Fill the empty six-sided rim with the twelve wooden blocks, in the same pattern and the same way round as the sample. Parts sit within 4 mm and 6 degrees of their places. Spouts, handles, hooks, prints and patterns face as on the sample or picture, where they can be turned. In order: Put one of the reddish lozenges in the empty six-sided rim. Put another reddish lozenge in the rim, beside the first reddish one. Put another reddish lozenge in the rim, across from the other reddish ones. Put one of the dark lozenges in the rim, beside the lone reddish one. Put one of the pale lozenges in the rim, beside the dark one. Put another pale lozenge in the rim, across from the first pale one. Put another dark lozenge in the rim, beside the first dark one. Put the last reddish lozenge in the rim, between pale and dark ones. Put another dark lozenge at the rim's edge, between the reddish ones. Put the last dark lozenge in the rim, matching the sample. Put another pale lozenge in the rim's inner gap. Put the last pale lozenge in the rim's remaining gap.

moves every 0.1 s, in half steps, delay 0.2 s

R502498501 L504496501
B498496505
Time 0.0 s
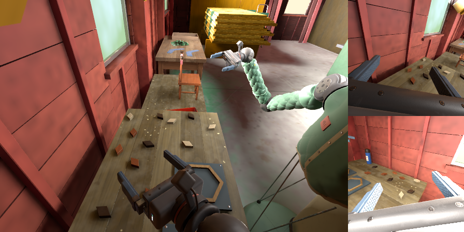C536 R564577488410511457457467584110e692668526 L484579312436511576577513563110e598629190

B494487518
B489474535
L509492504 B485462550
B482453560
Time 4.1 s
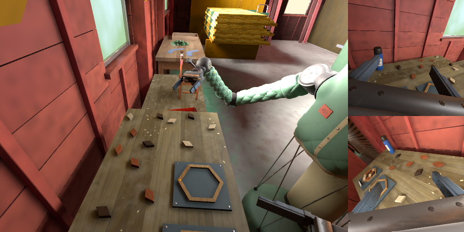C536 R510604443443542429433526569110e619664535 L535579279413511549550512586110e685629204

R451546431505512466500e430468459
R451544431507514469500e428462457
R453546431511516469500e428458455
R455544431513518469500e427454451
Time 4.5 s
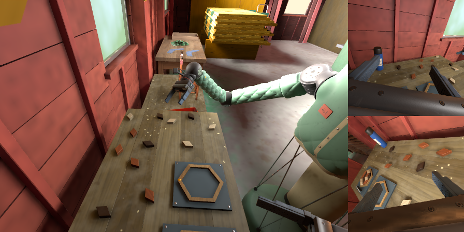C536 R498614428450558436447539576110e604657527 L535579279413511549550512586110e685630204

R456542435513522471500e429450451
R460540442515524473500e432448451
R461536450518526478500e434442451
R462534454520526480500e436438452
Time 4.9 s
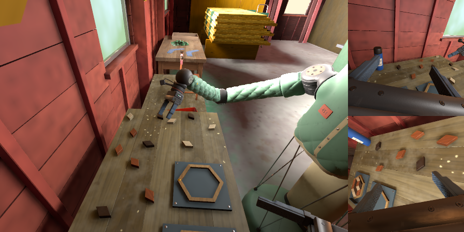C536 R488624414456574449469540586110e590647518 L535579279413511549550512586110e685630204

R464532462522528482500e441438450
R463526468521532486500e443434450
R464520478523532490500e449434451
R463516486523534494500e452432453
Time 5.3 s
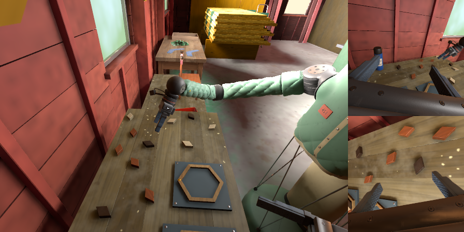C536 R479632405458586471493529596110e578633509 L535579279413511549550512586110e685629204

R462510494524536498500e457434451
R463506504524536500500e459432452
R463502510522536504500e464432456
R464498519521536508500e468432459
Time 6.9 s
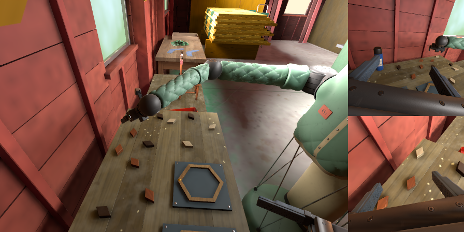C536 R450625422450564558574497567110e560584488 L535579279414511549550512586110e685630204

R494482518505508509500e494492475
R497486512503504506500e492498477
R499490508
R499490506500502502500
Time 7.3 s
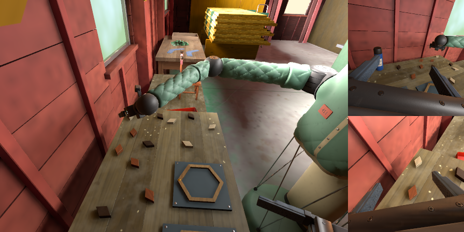C536 R448621426450559563578499562110e560581486 L536579279414511549550512586110e685630204

R504502504
hold
hold
hold
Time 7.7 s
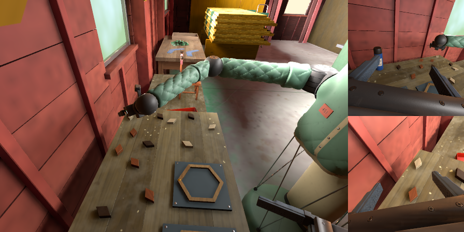C536 R448620426450558564579500562110e560580486 L535579279413511549550513586110e685629204

hold
R504496504
R506494505
hold
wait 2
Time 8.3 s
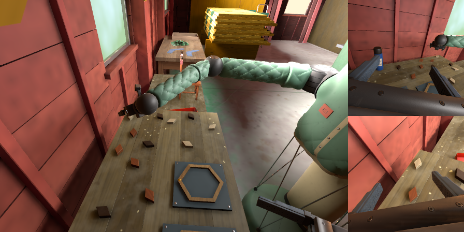C536 R448620427450558564579500562110e560580487 L535579279413511549550513586110e685629204

R502500502e496508481 L504500502e492500497
R504510502e496518481 L504508502e492510497
R504524502e496536481 L504522502e492524497
R502538502e496550481 L502538502e492536499
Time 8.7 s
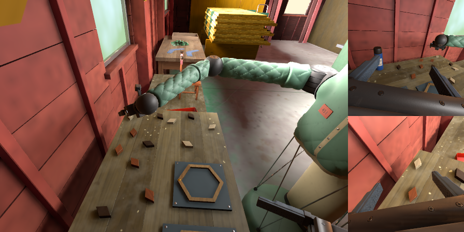C536 R448621427450558564579500562110e560581487 L536580279413511549550513586110e685631204

R502550502e496556481 L502550502e496548502
R502548502e496552481 L502546502e496544502
R502542502e496550483 L504542502e496540502
R504534502e496548483 L506536503e494536499
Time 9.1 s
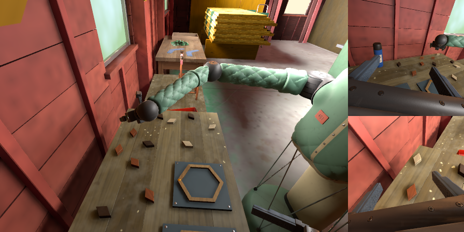C536 R448631427450558564579500562110e560590487 L535590279413511549550512586110e685640204

R504536502e496548483 L504536502e492536499
R502536502e496548481 L504534502e492536499
R502538502e496548481 L502536502e492536499
R502530500e496544483 L502530502e492532497
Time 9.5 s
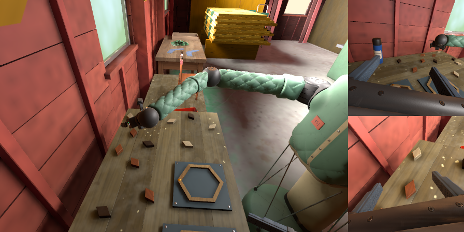C536 R448640427450558564579500562110e560599487 L536599279413511549550513586110e685649205

R502518502e496536483 L504518502e490522495
hold
hold
hold
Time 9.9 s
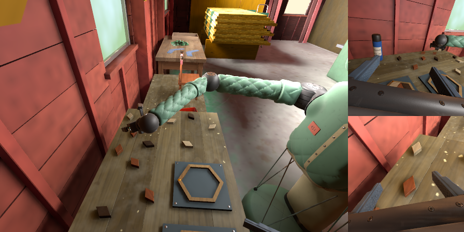C536 R448645427450558564579500562110e560605487 L535604279413511549550512586110e685654204

hold
R502500500
R500504502500500500460
R497516508500500500460e496494481
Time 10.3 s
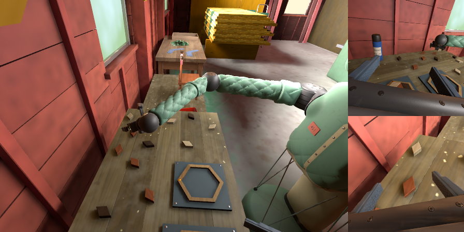C536 R448645427450558564579500562110e560605487 L536603279413511549550513586110e685654204

R495528514500500500460e496490481
R492534517500500500463
R492536515
R495530512
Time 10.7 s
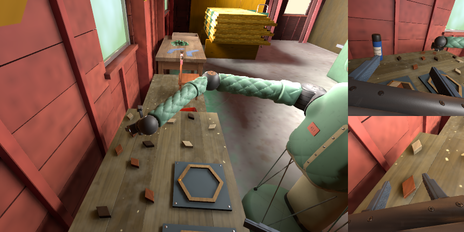C536 R447650429450558564579500561064e560603486 L536603279413511549550512586110e685654204

R499518506
R502506502
hold
hold
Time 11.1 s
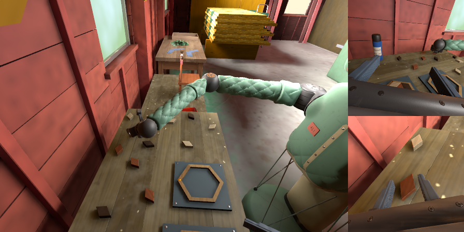C536 R446655430450558564579500561052e560606486 L536603279413511549550513586110e685654204

hold
R500508504
R499516506500500502478
R499514506
R502502504
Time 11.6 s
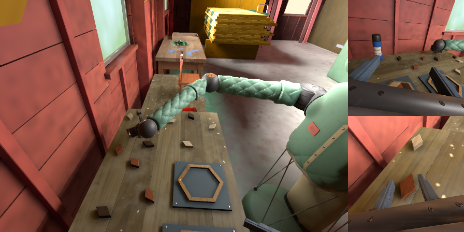C536 R445657430450558564579500561052e560607486 L536603279413511549550513586110e685654204

hold
hold
hold
R502498502500500500496
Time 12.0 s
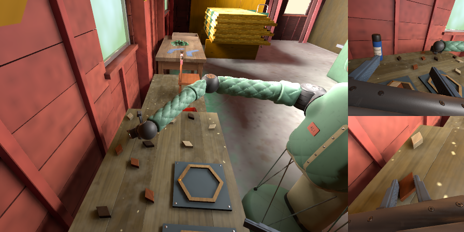C536 R445658430450558564579500561034e560607486 L536603279413511549550513586110e685654204

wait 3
R506474497500498500500
R513454487500496500500
R534446463498490500500
R554454441500484500500
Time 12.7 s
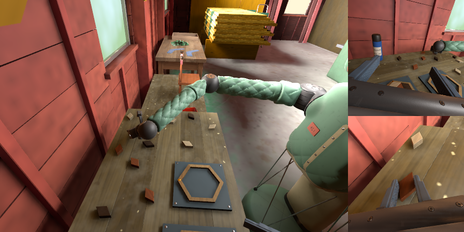C536 R446655430449558564578500562034e560605487 L535604279414511549550512586110e685654204

R568464426500480500500
R572474419500478500500
R572482419500478500500
R573486417500478500500
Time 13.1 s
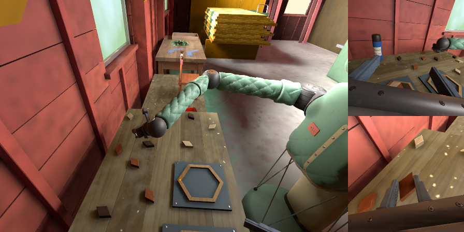C536 R457647416442558557570500571034e561601489 L536603279413511549550513586110e685654204

R575490417500476498500e494494479
R575490417500476498500e494492477
R574492419498478500500e493500473
R575496417498478500500e491506467
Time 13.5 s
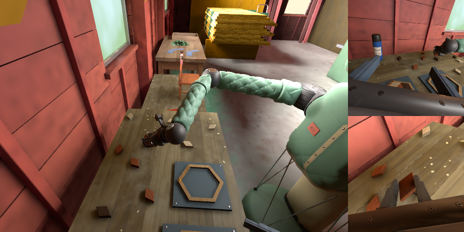C536 R472644398433558546557500582034e561598488 L536603279413511549550513586110e685654204

R575496415500478500500e491502465
R573498417500478500500e490500457
R575498415500476498500
R575498415500476498500
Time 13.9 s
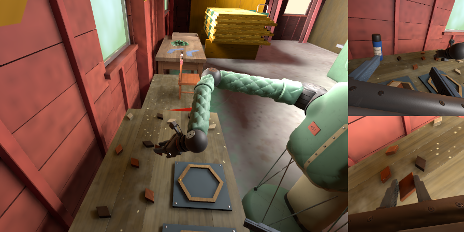C536 R488644380426558534542500591034e560597482 L536603279414511549550512586110e685654204

R575500417500478500500
R575502415500478500500
R575504415498476500500
R575506415498476500500e492508443
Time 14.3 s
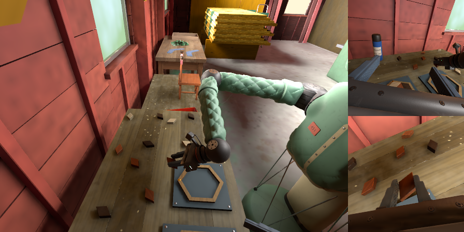C536 R504644362422558522526500596034e558597474 L536603279414511549550512586110e685654204

R568510426500480500500e493506447
R559510435500482500500e495506451
R540516458500486500500
R522514476500492500500
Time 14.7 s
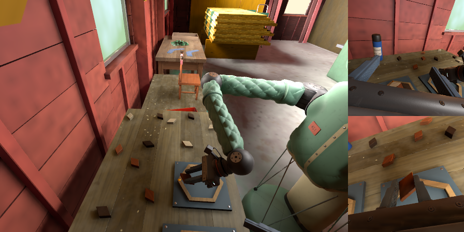C536 R518647345419558509511500599034e557598464 L536603279413511549550513586110e685654204

R511510493500496500500
R504502498
hold
hold
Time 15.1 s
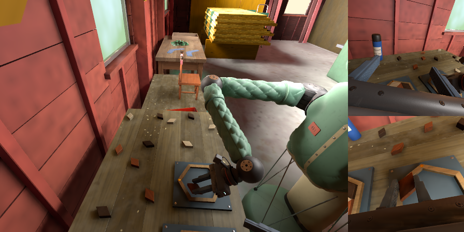C536 R522649340419558505505500600034e556599462 L536603279414511549550512586110e685654204

hold
R500500502
R500504500
R500506500
R502506500
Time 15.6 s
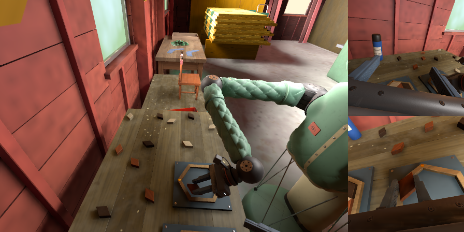C536 R522650339419558504505500600034e556599461 L536603279413511549550512586110e685654204

R502508502
R502508502
R502508502
R500508500
